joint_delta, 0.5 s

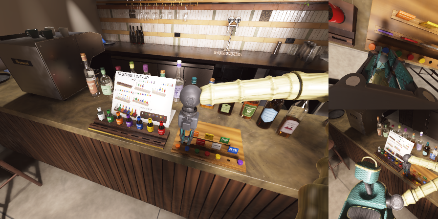R joints 122 60 58 130 100 79 -81, 556 -253 105, -2 -1 -100, -57 -82 2, 21. Torso joints 672. Base. Head -16 36. Camera 134 -24 616, 78 -22 -59, -27 -96 0

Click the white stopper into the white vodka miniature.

R460342546392545465537492 B500500500
